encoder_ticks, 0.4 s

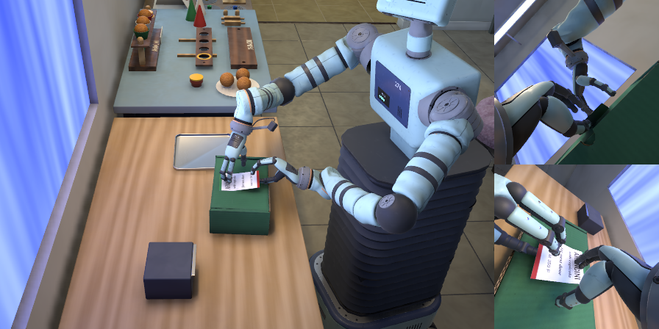R joints 64 20 -34 85 73 -100 43, 572 -6 101, -8 -6 -100, 77 63 -10, 66, tips 13 0 104, 18 79 105, 4 78 105. L joints 64 47 -90 115 104 85 -94, 524 41 114, 83 -30 -47, -43 21 -88, 25, tips 13 -18 104, 18 -55 105, 3 -56 105. Torso joints 206. Base. Camera 922 1094 989, -26 -76 -60, -95 30 4
2772,2276,1657,3014,2880,909,2542,66,13,0,104,18,79,105,4,78,105,2777,2579,1026,3357,3228,3020,983,25,13,-18,104,18,-55,105,3,-56,105,206,0,0,2048

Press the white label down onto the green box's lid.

2772,2273,1655,2999,2883,911,2535,69,13,0,104,18,79,105,4,84,106,2773,2585,1026,3367,3225,3024,978,21,12,-21,104,18,-55,105,3,-55,105,205,0,0,2048
